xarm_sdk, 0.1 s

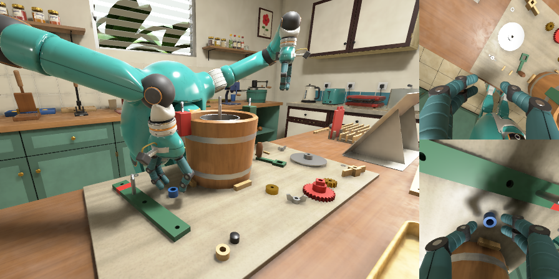R 435 -275 48, -9 15 -98, -93 -37 2, 41, tips 0 -30 145, 12 28 147, -12 29 146. L 434 282 285, 1 0 -100, 36 -93 0, 38, tips 0 28 146, 12 -27 147, -12 -27 147. Base. Camera 825 -518 296, -69 67 -28, 69 72 0
right.set_servo_cartesian([434.9, -274.6, 48.2, 178.6, 10.1, -68.4])
right.set_gripper_position(277)
right.move_thumb(0.0, -29.7, 145.5)
right.move_index(11.5, 28.4, 147.0)
right.move_middle(-11.5, 28.5, 146.5)
left.set_servo_cartesian([434.3, 281.8, 285.3, 179.8, -0.3, 20.9])
left.set_gripper_position(259)
left.move_thumb(0.0, 28.3, 145.6)
left.move_index(11.5, -27.2, 146.8)
left.move_middle(-11.5, -27.3, 146.6)
base.move(0.0, 0.0, 0.0)

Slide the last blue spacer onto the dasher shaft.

right.set_servo_cartesian([434.0, -273.4, 32.5, 178.7, 10.1, -68.4])
right.set_gripper_position(279)
right.move_thumb(0.0, -29.5, 145.4)
right.move_index(11.5, 28.5, 147.0)
right.move_middle(-11.5, 28.5, 146.4)
left.set_servo_cartesian([434.1, 282.0, 285.4, 179.8, -0.3, 20.9])
left.set_gripper_position(262)
left.move_thumb(0.0, 28.6, 145.6)
left.move_index(11.5, -27.7, 146.7)
left.move_middle(-11.5, -27.3, 146.5)
base.move(-0.1, 0.1, 0.0)
